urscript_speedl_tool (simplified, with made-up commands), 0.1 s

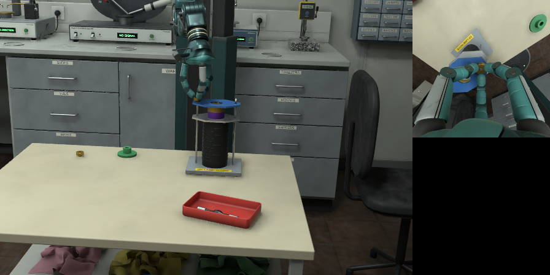R -15 361 1601, 0 100 0, -29 0 96, 15, tips 0 -15 152, 14 8 153, -14 8 153. Base. Camera 602, 1 30 95, 100 -3 0

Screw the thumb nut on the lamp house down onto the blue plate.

speedl(in_tool([0.004, 0.000, -0.020, -0.02, 0.00, -0.82]), a=5)
rq_move(217)
set_thumb([0.000, -0.051, 0.000])
set_index([0.040, 0.020, -0.004])
set_middle([-0.042, 0.032, 0.004])
set_base([0.000, 0.000, 0.00])
